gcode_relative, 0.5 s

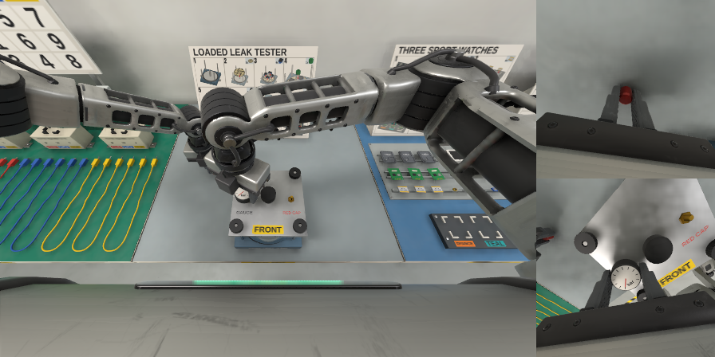R 300 55 162, 0 0 -100, -49 -87 0, 42. L 464 188 18, 0 0 -100, 0 -100 0, 19. Base. Head 0 58. Camera 109 0 528, 53 0 -85, 0 -100 0

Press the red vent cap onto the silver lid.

T1 G91 G1 X-0.2 Y-0.2 Z-13.9 A0.0 B0.5 C0.0 S32.3
T2 G91 G1 X0.0 Y0.0 Z0.0 A0.0 B0.0 C0.0 S0.0
